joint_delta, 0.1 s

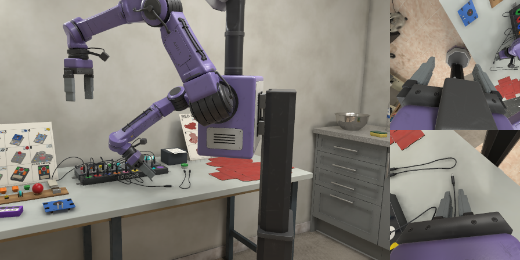R joints 88 23 52 65 -17 -120 58, 442 -233 63, -68 -20 -71, -28 96 0, 19. L joints 156 0 15 79 22 -93 43, 536 150 429, 0 0 -100, 0 -100 0, 94. Torso joints 831. Base. Camera -127 1146 503, 26 -95 -16, -97 -26 1

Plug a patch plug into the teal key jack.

R494495495491513487502500 B500500500
